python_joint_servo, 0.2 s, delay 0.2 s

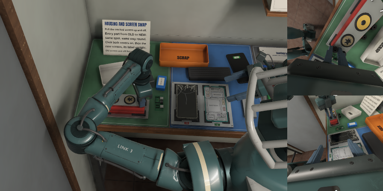R joints 128 47 -122 132 -67 13 -5, 365 4 147, 20 84 -51, 97 -24 -1, 78. L joints 107 64 -97 110 99 -95 144, 422 301 73, 1 0 -100, 99 14 1, 17. Torso joints 285. Base. Camera -308 417 1010, 62 -11 -77, -17 -98 0
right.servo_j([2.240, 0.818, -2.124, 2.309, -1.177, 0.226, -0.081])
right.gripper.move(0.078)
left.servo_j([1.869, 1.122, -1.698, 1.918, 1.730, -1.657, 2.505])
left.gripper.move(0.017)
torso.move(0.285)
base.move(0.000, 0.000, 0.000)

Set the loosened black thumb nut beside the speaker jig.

right.servo_j([2.240, 0.818, -2.124, 2.309, -1.178, 0.225, -0.080])
left.servo_j([1.870, 1.120, -1.690, 1.915, 1.734, -1.665, 2.704])
left.gripper.move(0.007)
